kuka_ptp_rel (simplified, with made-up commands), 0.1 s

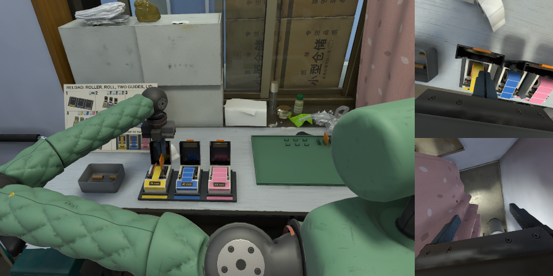R joints -30 128 28 93 122 -82 20, 755 -518 278, 0 0 -100, 0 -100 0, 110. L joints 125 82 -118 120 96 -93 36, 594 507 121, 0 0 -100, 0 -100 0, 2. Torso joints 457. Base. Camera -219 263 726, 83 8 -56, 6 -100 -4

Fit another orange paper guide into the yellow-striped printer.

L: PTP_REL {A1 -0.46, A2 0.13, A3 -0.09, A4 0.18, A5 -0.37, A6 0.42, A7 0.04}
L: GRIP(0.0)
